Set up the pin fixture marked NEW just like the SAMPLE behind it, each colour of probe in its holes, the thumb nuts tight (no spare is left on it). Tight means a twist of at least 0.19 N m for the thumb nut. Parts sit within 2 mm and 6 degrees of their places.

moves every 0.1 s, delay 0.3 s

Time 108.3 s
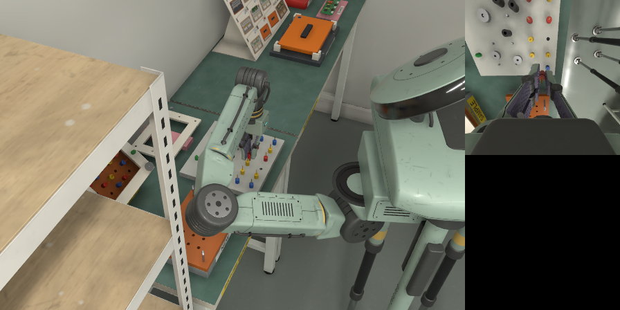C545 R507744495501600501591500458010e490704406

R463500455e525499460
R463500455e523503465
R463500456e525497469
R464500456e524496473
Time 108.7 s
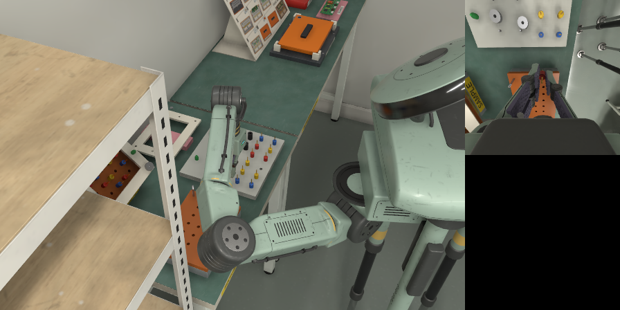C545 R492744477501600501591499458010e499704387

R464500456e519503477
R466501459e514507482
R468503462e517495486
R475508470e514495489
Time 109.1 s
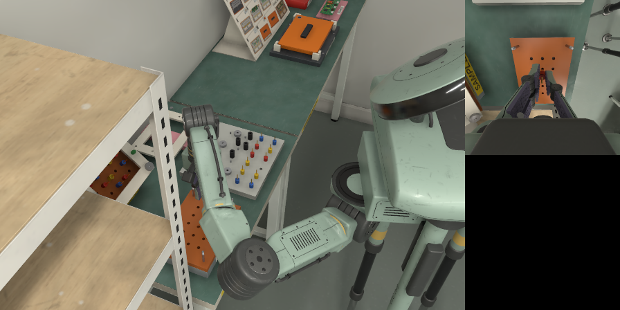C545 R477744458501600500591499458010e508705375

R480515477e508504491
R488524487e502513493
R494528494e501513494
R499522498
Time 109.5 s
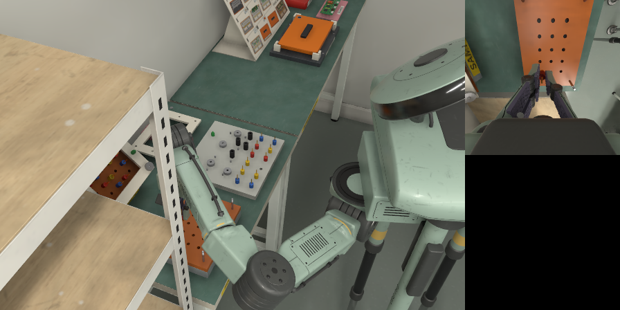C545 R465746444501600500591499458010e513705370

R500514500
R500507500
hold
hold
